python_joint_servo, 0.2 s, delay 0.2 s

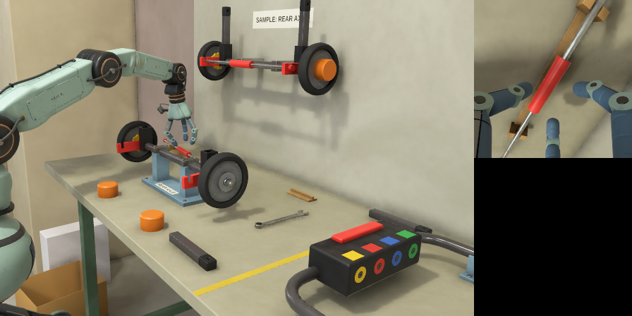R joints -25 52 39 -9 70 34, 642 276 66, 17 0 -99, 98 -13 17, 56, tips 0 -36 146, 31 18 147, -31 18 146. Torso joints 157. Base. Camera -140 -1135 422, 57 78 -25, 81 -58 2
arm.servo_j([-0.430, 0.904, 0.687, -0.162, 1.222, 0.594])
arm.gripper.move(0.056)
arm.move_thumb(0.000, -0.036, 0.146)
arm.move_index(0.031, 0.018, 0.147)
arm.move_middle(-0.031, 0.018, 0.146)
torso.move(0.157)
base.move(0.000, 0.000, 0.000)

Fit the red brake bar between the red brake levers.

arm.servo_j([-0.426, 0.934, 0.712, -0.164, 1.166, 0.600])
arm.move_index(0.032, 0.018, 0.147)
arm.move_middle(-0.031, 0.018, 0.147)
